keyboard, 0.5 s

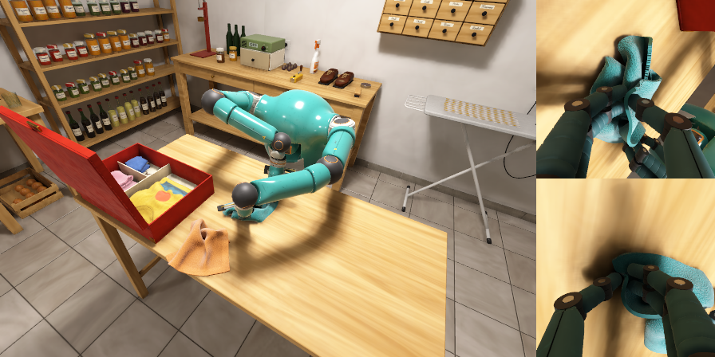R 49 694 738, -9 98 -18, -18 -19 -97, 6, tips 0 -13 146, 12 10 147, -12 10 147. L -61 664 645, -9 81 58, -26 -59 77, 0, tips 0 10 147, 12 -6 147, -12 -7 148. Base. Camera 714, 3 63 78, 100 -5 0

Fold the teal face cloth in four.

R> a1 r1 s4 k2 x6 thumb 0 8 -2 index 0 -7 -1 middle 0 -7 -2
